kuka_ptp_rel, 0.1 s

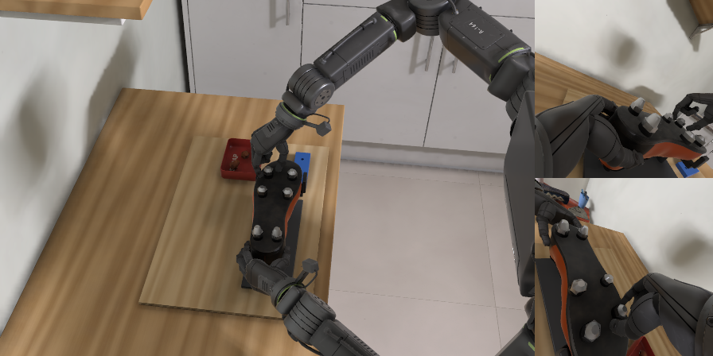R joints 107 57 -124 102 82 -34 21, 554 -235 150, -2 -1 -100, 87 49 -2, 15, tips 12 20 104, 13 59 105, 5 37 62, -8 33 55, -18 33 50. L joints 18 15 -34 93 62 -28 41, 532 -57 107, -1 -97 -26, -100 1 0, 59, tips 13 -5 105, 17 -77 106, 3 -76 105, -10 -74 102, -23 -73 92. Torso joints 715. Base. Camera 408 816 1118, 10 -72 -68, -99 -14 0

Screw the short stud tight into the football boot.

R: PTP_REL {A1 -4.14, A2 -0.82, A3 5.37, A4 -4.94, A5 10.04, A6 -5.89, A7 -18.95}
R: GRIP(14.9)
L: GRIP(44.3)
